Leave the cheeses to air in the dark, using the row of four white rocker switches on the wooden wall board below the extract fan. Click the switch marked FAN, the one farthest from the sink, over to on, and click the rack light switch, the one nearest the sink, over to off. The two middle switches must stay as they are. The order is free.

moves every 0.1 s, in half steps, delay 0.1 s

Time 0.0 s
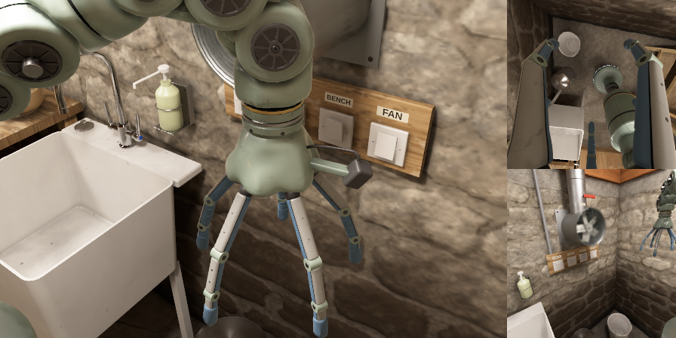C535 R504610352500600500401500484182t500400692i595469692m559581692r441581692l405469692e453534350

hold
Rt500511505i495502503m497495503r503495503l505502503
Rt500553514i474508510m484478510r516478510l526508510
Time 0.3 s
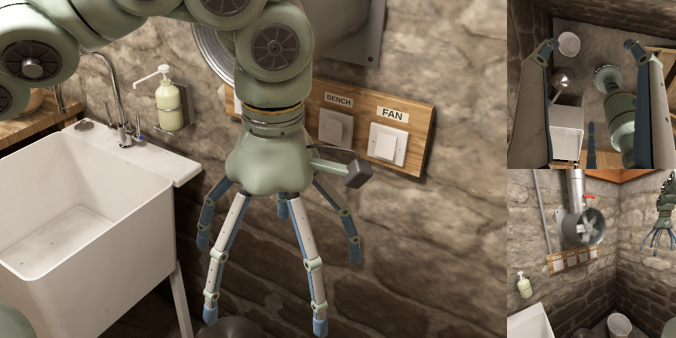C535 R504610352500600500401500484182t500403693i594469692m558580692r442580692l406469692e453534350

Rt500597508i444518514m465452514r535452514l556518514
Rt500623482i434521510m457441509r543441509l566521510
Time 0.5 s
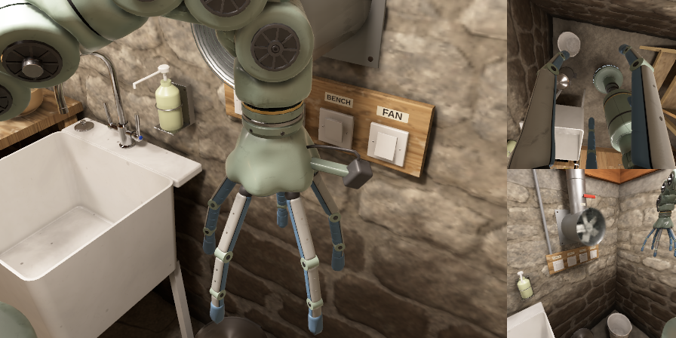C535 R504610352500600500401500484106t500461706i566478702m541556703r459556703l434478702e453534350

Rt500606459i443519501m465452501r535452501l557519501
Rt500560466i469510498m482475498r518475498l531510498
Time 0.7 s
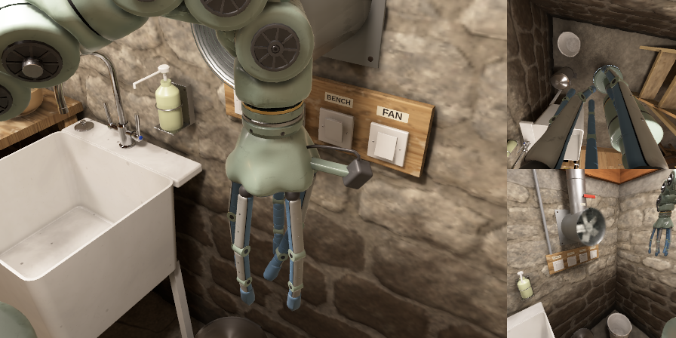C535 R504610352500600500401500484047t500545682i523492706m513518706r487518706l477492706e453534350

Rt500514491m494492499r506492499
Ri496501498m498498499r502498499l504501498
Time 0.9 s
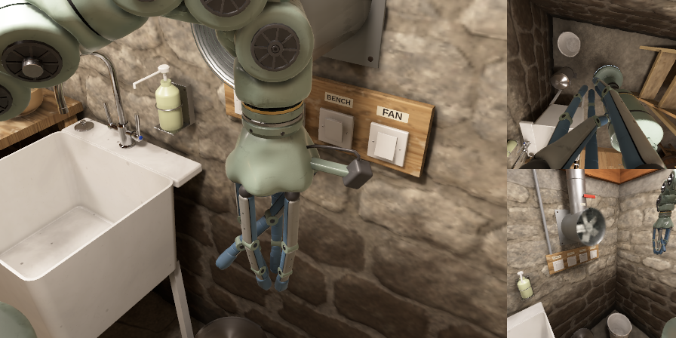C535 R504610352500600500401500484047t500564669i512496704m507510704r493510704l488496704e453534350

Rt500481513i494502488m496495488r504495488l506502488
Rt500462518i497501461m498497461r502497461l503501461
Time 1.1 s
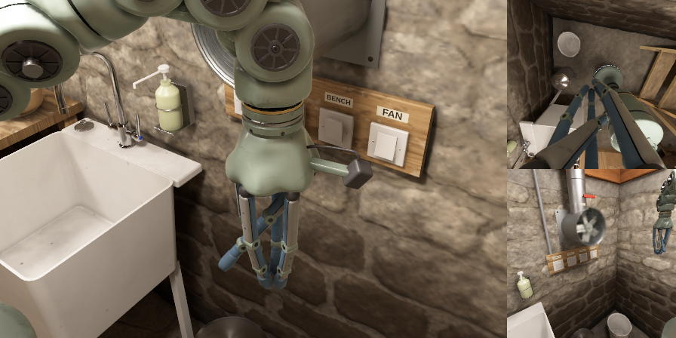C535 R504610352500600500401500484036t500555676i507498700m505507701r495507701l493498700e453534350

Rt500449516i501500440m500500439r500500439l499500440
Rt500461510i509497447m504506446r496506446l491497447
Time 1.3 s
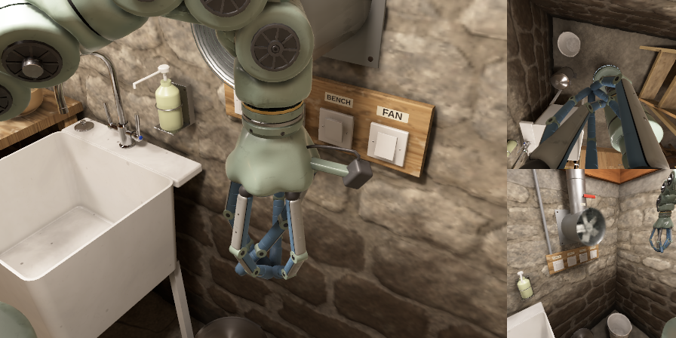C535 R504610352500600500401500484026t500537679i506498663m506508668r494508668l494498663e453534350

Rt500469511
Rt500469518m498497482r502497482
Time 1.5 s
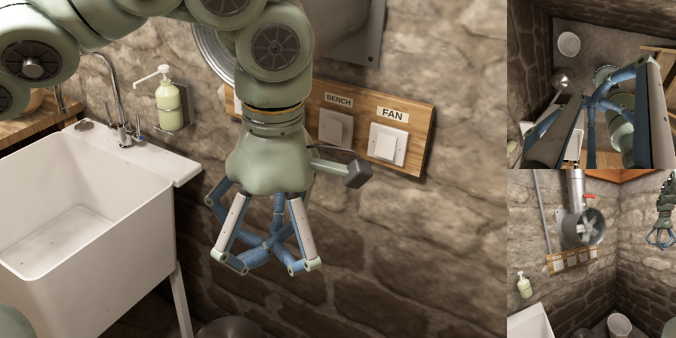C535 R504610352500600500401500484013t500510690i513496637m508512638r492512638l487496637e453534350

Rt500490502i502499496m501501495r499501495l498499496
Rt500493500
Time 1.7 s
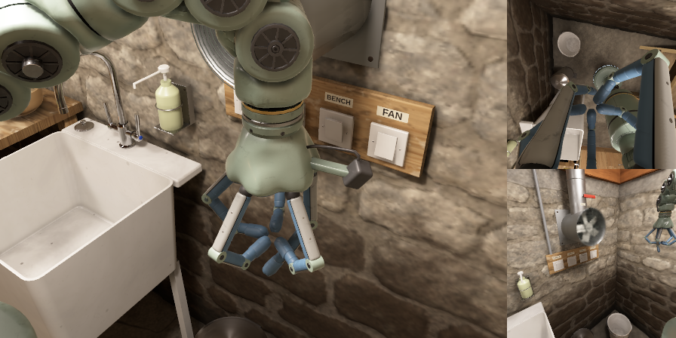C535 R504610352500600500401500484011t500507690i515495634m508512636r492512636l485495634e453534350

R508510516504500494500t500493502i500500499l500500499
R520528542510498486500
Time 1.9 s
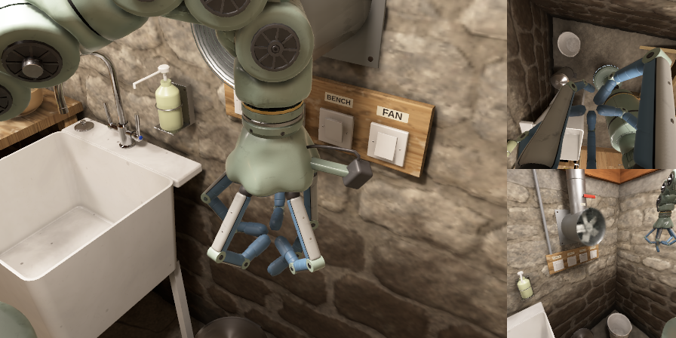C535 R505611353502600501401502484009t500501691i515495633m509513633r491513633l485495633e453534349

R527542565515496477500
R531548578520496473500e474526465
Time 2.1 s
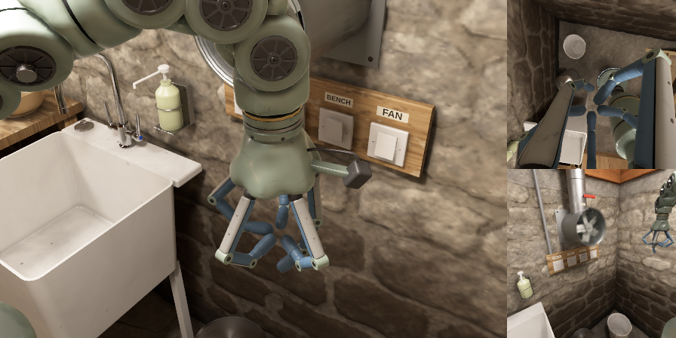C535 R508616360509599505402509482009t500500692i515495633m509513633r491513633l485495633e451535347

R534546585521496471500e480536465
R536548591521496471500e487532471
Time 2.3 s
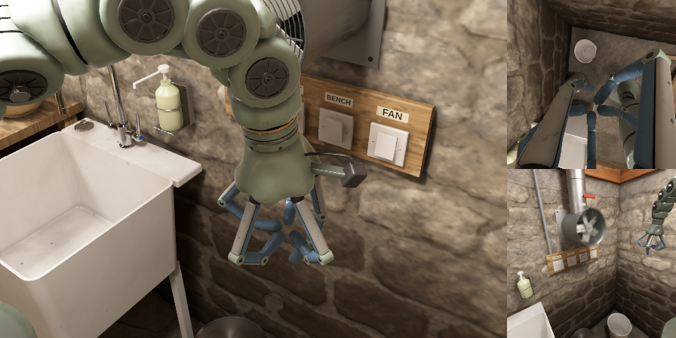C535 R513620369518598513404520482009t500500692i515495633m509513633r491513633l485495633e449539344

R536546589520496469500e491524482
R536544589520496469500e493528488
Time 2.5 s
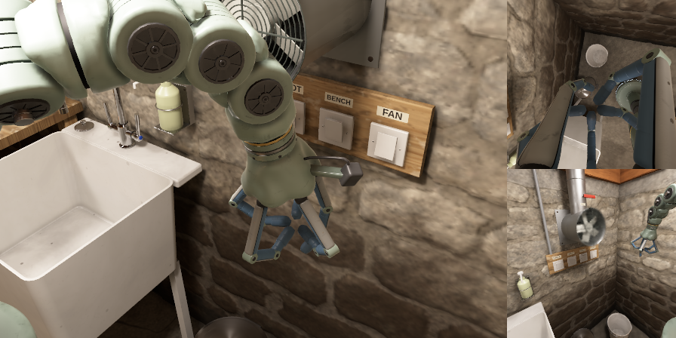C535 R517626379528594519407531482009t500500692i515495633m509513633r491513633l485495633e449542343

R536542589523496470500e501530497
R538540590523496470500
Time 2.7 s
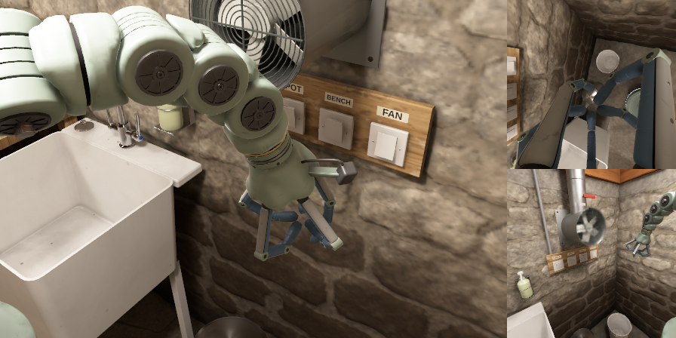C535 R522630389536589526411541483009t500500692i515495633m509513633r491513633l485495633e449545344

R538538588523496470500
R536536591523494470500
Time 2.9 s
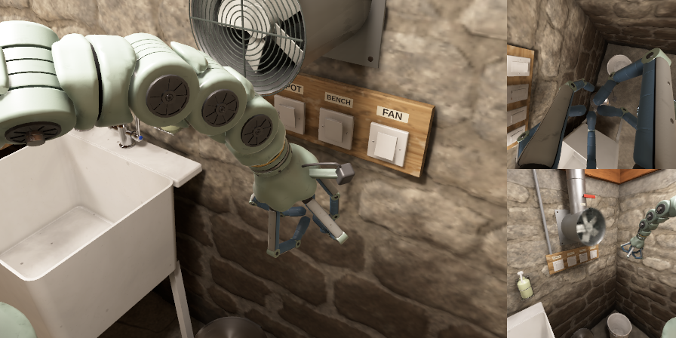C535 R526634399545583533415551485009t500500692i515495633m509513633r491513633l485495633e451548346

R538536590523494470500
R543536591523496470500
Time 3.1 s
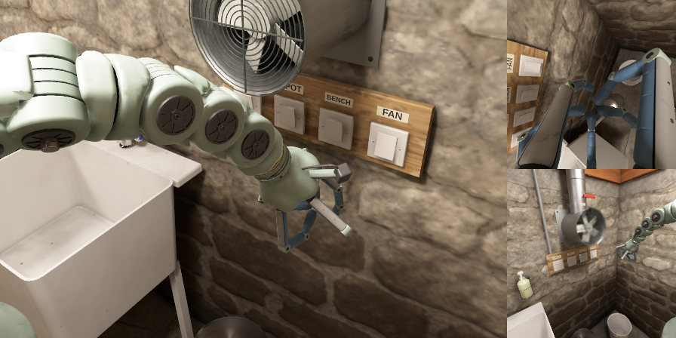C535 R531637409552576539421561488009t500500692i515495633m509513633r491513633l485495633e453552351

R541536591521496471500
R543534593522496468500
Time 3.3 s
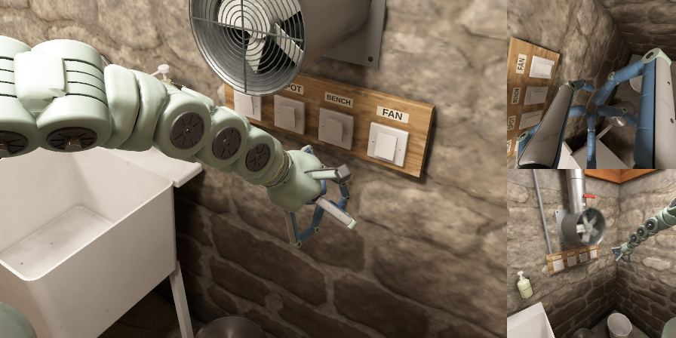C535 R536640420559567545428569491009t500500692i515495633m509513633r491513633l485495633e457555358

R543534593523494470500e532552597
R543536591521494471500e534570590
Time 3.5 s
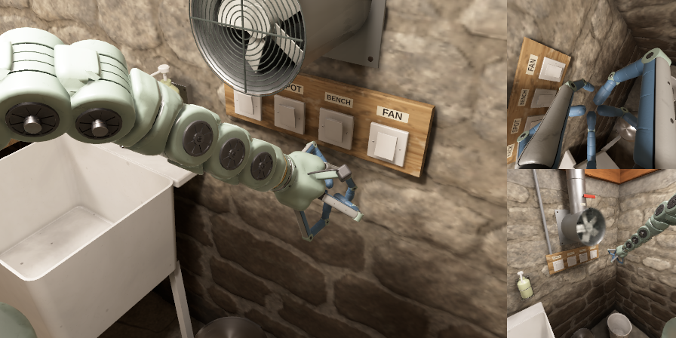C535 R540644430564558551435576495009t500500692i515495633m509513633r491513633l485495633e460560369

R549526591522496468500e537582580
R552526592522496468500e538594573
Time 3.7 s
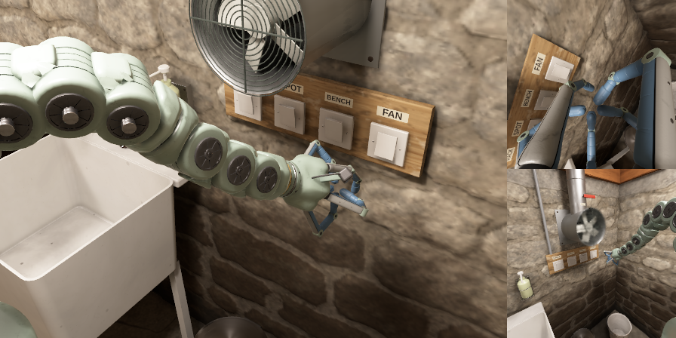C535 R546646440569547555444583500009t500500692i515495633m509513633r491513633l485495633e464568378

R552526592522494468500e541604564
R552524592522494468500
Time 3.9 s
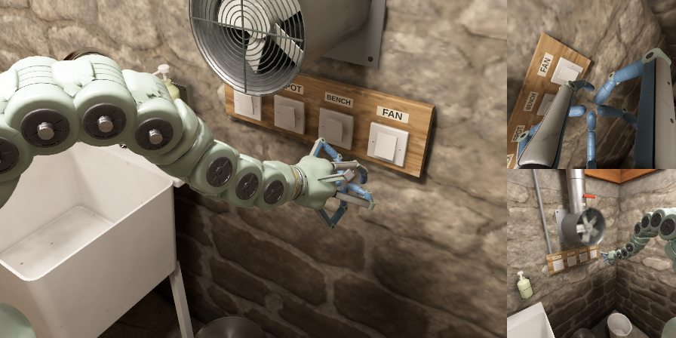C535 R552648450572536560452588505009t500500692i515495633m509513633r491513633l485495633e468579385

R547516580519496471500e533608541
R539516564517498477500
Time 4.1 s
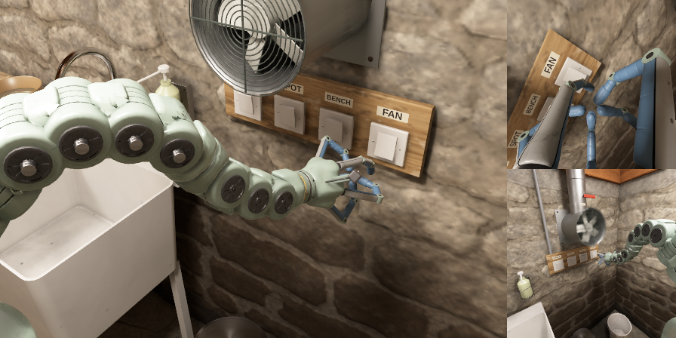C535 R557650459573525563461591510009t500500692i515495633m509513633r491513633l485495633e472590390

R528506541513500482500
R513502523e497538516
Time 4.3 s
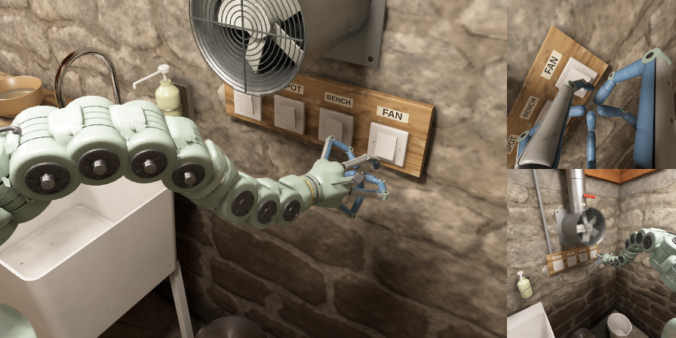C535 R560650464574517565466593514009t500500692i515495633m509513633r491513633l485495633e473597393

hold
hold
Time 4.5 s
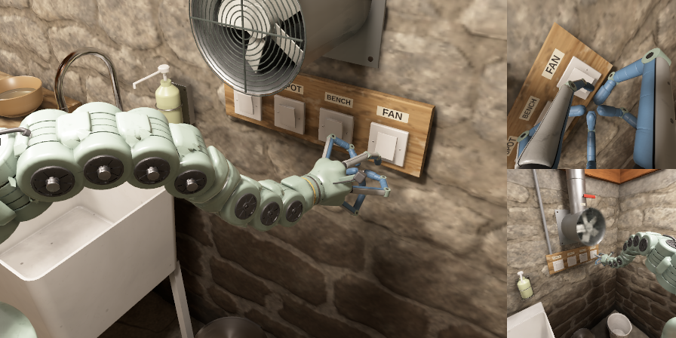C535 R561650465575516565468593515009t500500692i515495633m509513633r491513633l485495633e473599393

R503504501
R501500502
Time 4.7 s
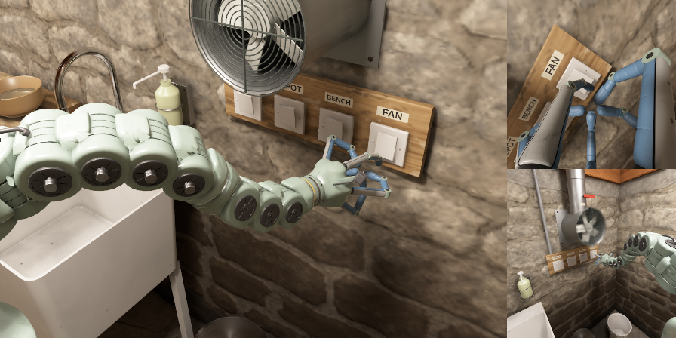C535 R561650465575516565468593515009t500500692i515495633m509513633r491513633l485495633e473599393

hold
hold
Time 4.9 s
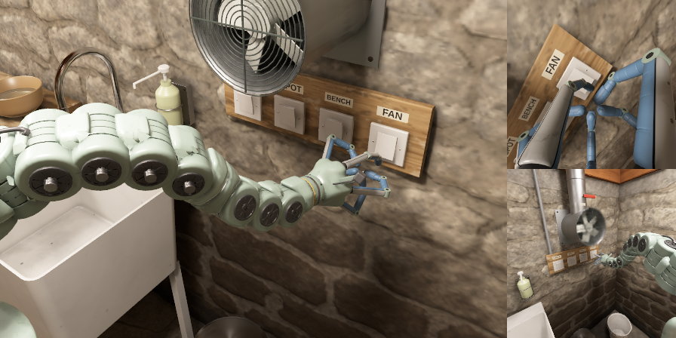C535 R561650465575515565468593515009t500500692i515495633m509513633r491513633l485495633e473599393

R504504516
R509506529
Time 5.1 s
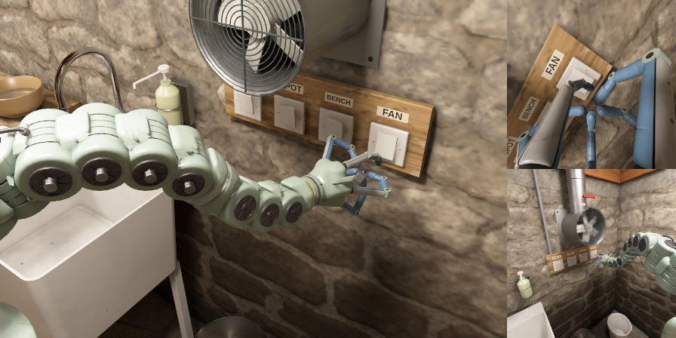C535 R561650466575515565468594515009t500500692i515495633m509513633r491513633l485495633e472600395

R511508534e489526532
R514502531e487528533
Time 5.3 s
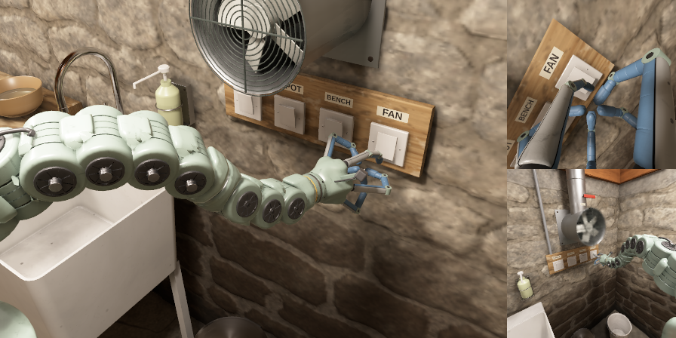C535 R562651470574516565467593515009t500500692i515495633m509513633r491513633l485495633e472602398

R516496526
R517500523
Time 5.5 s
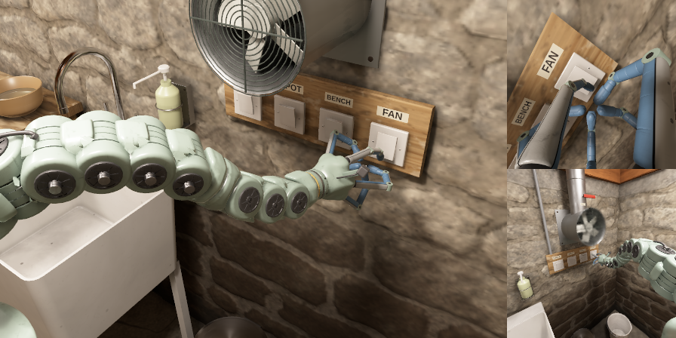C535 R564651472575515565468594515009t500500692i515495633m509513633r491513633l485495633e471605401

R514502520
R511500517e495518521
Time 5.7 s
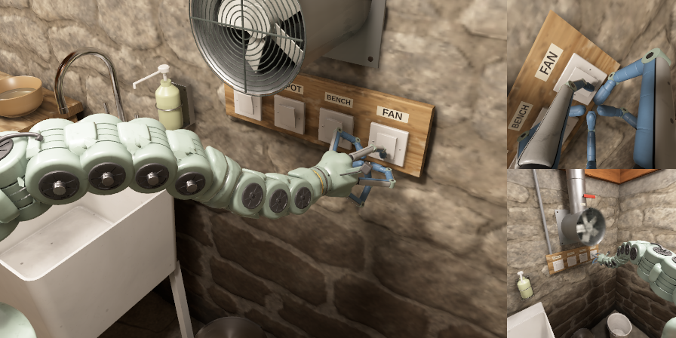C535 R566651474575516565467593515010t500502690i515495633m509513633r491513633l485495633e471606403

Rt500498501
Rt500495503
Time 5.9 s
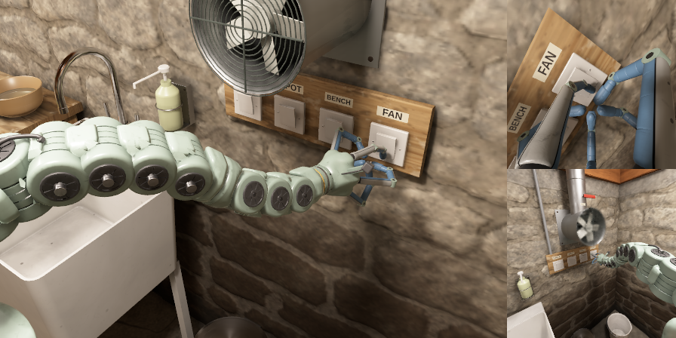C535 R566651475575516564468593515012t500505688i515495633m509513633r491513633l485495633e471607404

R501500508t500493504
Rt500492505
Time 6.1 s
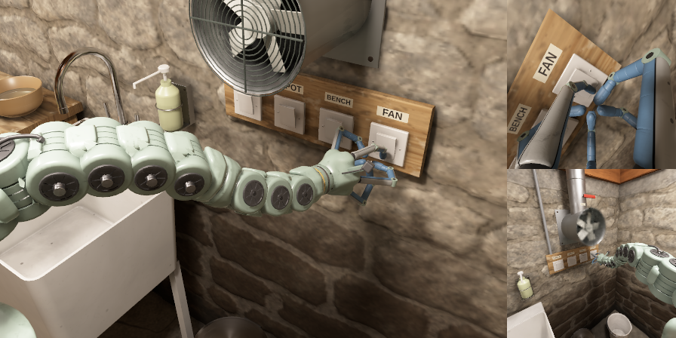C535 R566651475575516564468593515012t500505688i515495633m509513633r491513633l485495633e470607404

R502500510t500491505
Rt500490506
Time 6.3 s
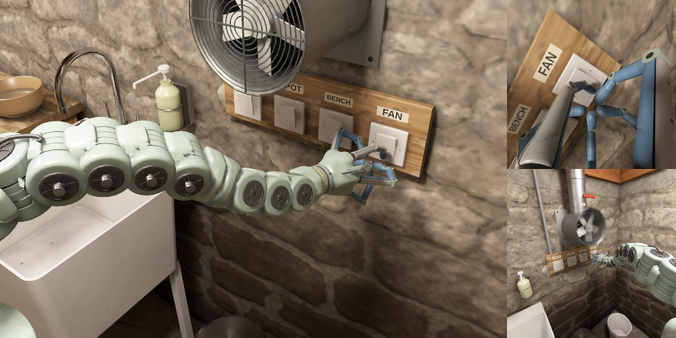C535 R566651475575516564468593515012t500505689i515495633m509513633r491513633l485495633e470607404

R501500508t500489506
R496500500t500488506
